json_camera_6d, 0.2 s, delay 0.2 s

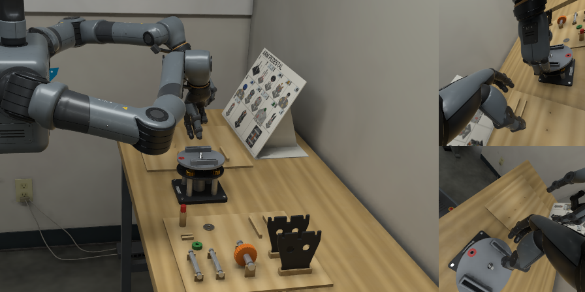R -66 -35 1878, 17 98 9, -26 -4 97, 43, tips 17 17 124, 26 77 125, 6 76 125, -13 40 67. L -80 -148 2010, -7 92 39, -90 -23 38, 75, tips 17 -1 123, 28 -92 125, 6 -92 124, -13 -40 67. Base. Camera 1723, 6 -92 -39
{"right": {"position": [-0.066, -0.035, 1.878], "rotation": [-0.952, 0.187, -0.244, -0.255, -0.042, 0.966], "gripper": 0.043, "thumb": [0.017, 0.017, 0.124], "index": [0.026, 0.077, 0.125], "middle": [0.006, 0.076, 0.125], "ring": [-0.013, 0.040, 0.067]}, "left": {"position": [-0.080, -0.148, 2.010], "rotation": [-0.440, 0.321, -0.839, -0.895, -0.230, 0.382], "gripper": 0.075, "thumb": [0.017, -0.001, 0.123], "index": [0.028, -0.092, 0.125], "middle": [0.006, -0.092, 0.124], "ring": [-0.013, -0.040, 0.067]}, "base": [0.000, 0.000, 0.000]}

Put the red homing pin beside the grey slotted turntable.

{"right": {"position": [-0.066, -0.043, 1.846], "rotation": [-0.951, 0.171, -0.256, -0.271, -0.071, 0.960], "gripper": 0.032, "thumb": [0.017, 0.023, 0.124], "index": [0.025, 0.070, 0.125], "middle": [0.006, 0.070, 0.125], "ring": [-0.013, 0.040, 0.066]}, "left": {"position": [-0.080, -0.149, 2.010], "rotation": [-0.440, 0.321, -0.839, -0.895, -0.230, 0.382], "gripper": 0.076, "thumb": [0.017, -0.001, 0.123], "index": [0.027, -0.093, 0.125], "middle": [0.006, -0.093, 0.124], "ring": [-0.013, -0.040, 0.067]}, "base": [0.000, 0.000, 0.000]}
